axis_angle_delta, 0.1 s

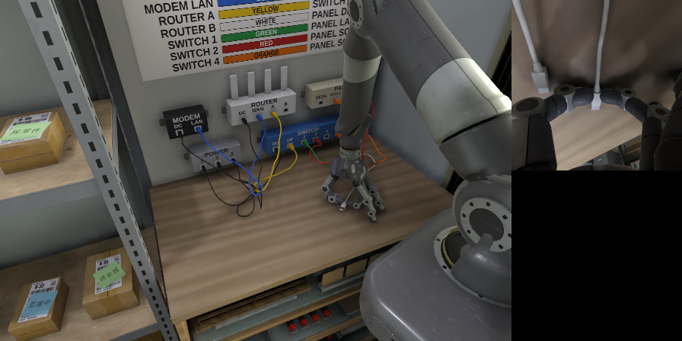R 483 -207 5, -13 9 -99, -90 -43 8, 7, tips 0 -16 157, 30 110 168, 0 14 159, -30 98 175. Base. Camera 2 438 711, 68 -44 -59, -56 -82 -4

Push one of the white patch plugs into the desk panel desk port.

position: 0.1 0.0 -0.2; rotation: 0.57 -0.82 -0.07 0.9; gripper: 0.0; thumb: 0.0 2.0 -1.3; index: 0.0 -0.7 0.4; middle: 0.0 -3.2 -2.2; ring: 0.0 -0.2 0.1
base: 0.0 0.0 0.0
